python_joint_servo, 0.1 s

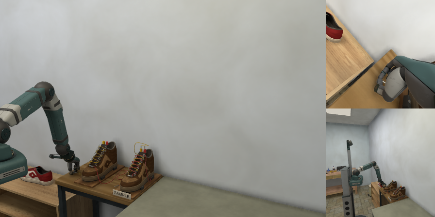R joints -21 65 102 -24 0, 568 213 -4, 0 0 -100, 93 36 0, 0, tips 18 38 107, 19 51 108, 7 45 64. Torso joints 750. Camera -510 -1370 876, 74 62 -25, 64 -77 0
arm.servo_j([-0.370, 1.136, 1.784, -0.421, -0.001])
arm.gripper.move(0.000)
arm.move_thumb(0.018, 0.038, 0.107)
arm.move_index(0.019, 0.051, 0.108)
arm.move_middle(0.007, 0.045, 0.064)
torso.move(0.750)

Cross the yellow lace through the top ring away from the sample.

arm.move_thumb(0.018, 0.036, 0.107)
arm.move_index(0.019, 0.053, 0.108)
